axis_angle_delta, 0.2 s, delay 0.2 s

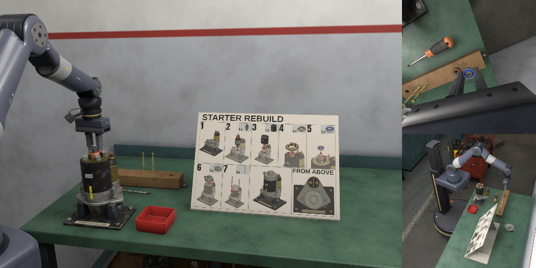R 614 124 117, 0 0 -100, -7 100 0, 24. Camera -300 -674 495, 88 38 -27, 39 -92 -2

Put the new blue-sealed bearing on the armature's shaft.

position: -4.1 -3.6 8.0; rotation: -0.02 0.04 1.00 10.7; gripper: 0.1
